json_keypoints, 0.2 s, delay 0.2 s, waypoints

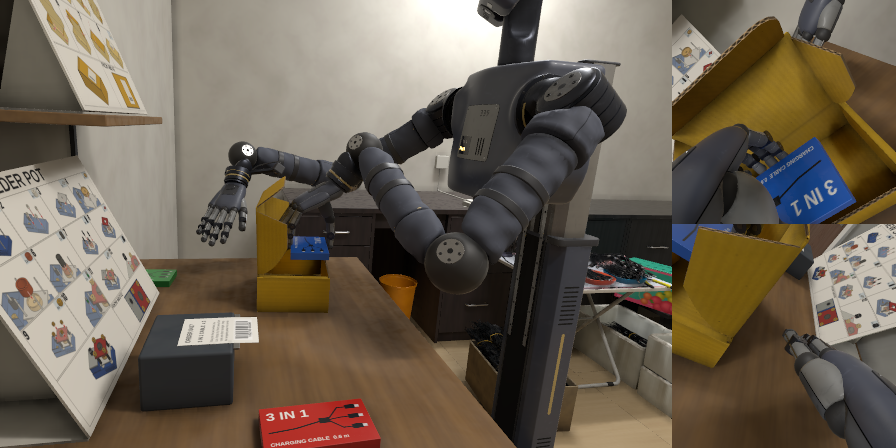R 623 -197 849, 0 0 -100, 35 94 0, 30, tips 56 104 74, 26 143 97, 4 154 102, -17 145 97, -40 121 88. L 472 -13 892, 0 0 -100, -99 13 0, 71, tips 15 -2 124, 21 -87 126, 4 -88 125, -13 -88 122, -28 -84 109. Base. Camera 621 859 1133, -23 -95 -22, -97 22 5
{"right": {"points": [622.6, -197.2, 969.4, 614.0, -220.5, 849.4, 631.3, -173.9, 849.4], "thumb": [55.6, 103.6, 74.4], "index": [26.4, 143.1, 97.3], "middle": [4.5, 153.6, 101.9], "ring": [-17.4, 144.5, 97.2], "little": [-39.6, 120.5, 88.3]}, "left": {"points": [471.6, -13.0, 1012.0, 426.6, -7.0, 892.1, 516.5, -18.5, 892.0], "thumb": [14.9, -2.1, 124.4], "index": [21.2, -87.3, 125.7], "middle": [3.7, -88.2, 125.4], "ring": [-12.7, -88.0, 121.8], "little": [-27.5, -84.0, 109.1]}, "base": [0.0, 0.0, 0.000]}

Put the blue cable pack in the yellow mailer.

{"right": {"points": [622.2, -196.6, 969.5, 613.8, -219.3, 849.5, 630.7, -173.9, 849.5], "index": [26.3, 142.8, 97.9], "middle": [4.5, 153.0, 102.2], "ring": [-17.4, 144.4, 98.1], "little": [-40.2, 123.0, 85.0]}, "left": {"points": [484.5, -24.6, 1010.4, 446.8, -19.9, 890.3, 522.5, -29.9, 890.4], "thumb": [14.7, -11.7, 124.7], "index": [21.1, -82.2, 126.1], "middle": [3.7, -86.4, 125.3], "ring": [-12.7, -86.3, 121.8], "little": [-27.6, -84.0, 109.0]}, "base": [0.1, 0.0, 0.000]}
